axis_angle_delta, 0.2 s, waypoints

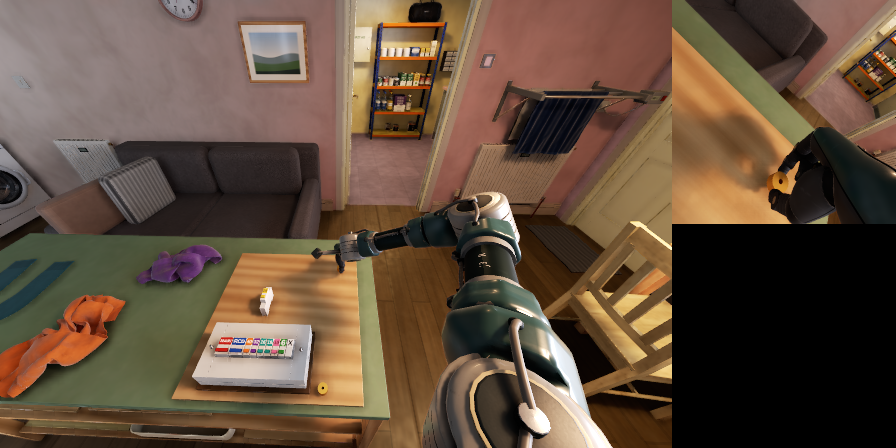R 539 -421 846, -1 1 -100, 86 -51 -1, 8, tips 15 30 124, 16 63 125, 6 44 72, -10 40 64, -21 39 58. Base. Camera 121 -60 1494, 61 -49 -63, -63 -78 0

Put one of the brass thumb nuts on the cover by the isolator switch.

position: -0.1 0.2 4.7; rotation: 0.41 0.70 -0.59 0.1; gripper: 0.0; thumb: 0.1 1.7 -0.5; index: 0.2 -1.6 -0.5; middle: 0.0 0.0 -0.3; ring: 0.0 0.0 -0.3; little: 0.1 0.0 -0.2
base: 0.0 0.0 0.0
